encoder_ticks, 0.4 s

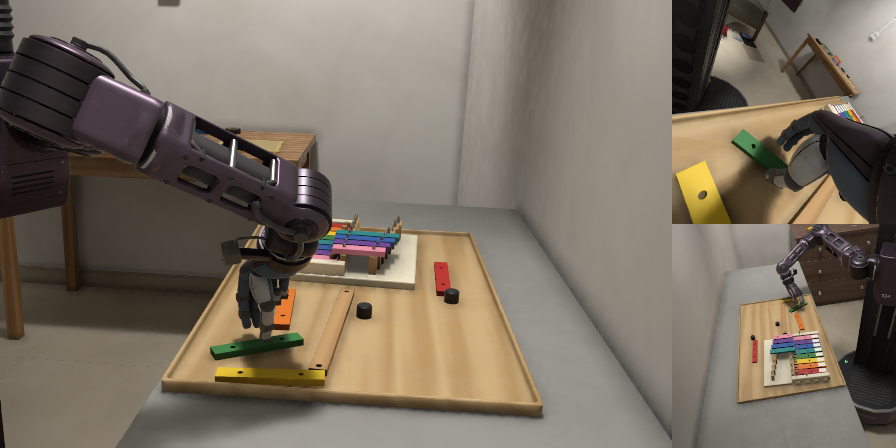R joints 71 136 -101 106 137 -70 -109, 93 -459 38, 0 0 -100, 50 87 0, 33, tips 13 17 105, 20 62 105, 6 62 106, -8 34 55, -18 32 50. Torso joints 541. Base. Camera -532 -981 401, 80 53 -27, 56 -83 4
2855,3597,896,3259,3602,1250,805,33,13,17,105,20,62,105,6,62,106,-8,34,55,-18,32,50,541,0,0,2048

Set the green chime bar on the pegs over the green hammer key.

2857,3595,891,3260,3599,1255,806,33,13,17,105,20,62,105,6,62,106,-8,34,55,-17,32,49,541,0,0,2048
